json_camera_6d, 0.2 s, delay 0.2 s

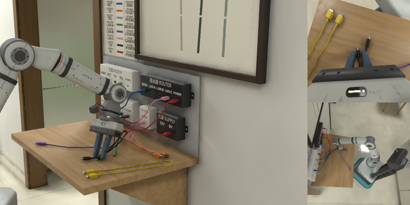R -191 184 1590, -23 96 -15, -85 -12 52, 23. Base. Camera 564, 0 -97 -23
{"arm": {"position": [-0.191, 0.184, 1.590], "rotation": [-0.480, -0.249, -0.841, -0.846, -0.120, 0.519], "gripper": 0.023}, "base": [0.000, 0.000, 0.000]}

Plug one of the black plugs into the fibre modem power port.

{"arm": {"position": [-0.192, 0.186, 1.590], "rotation": [-0.473, -0.248, -0.845, -0.851, -0.119, 0.512], "gripper": 0.000}, "base": [0.000, 0.000, 0.000]}
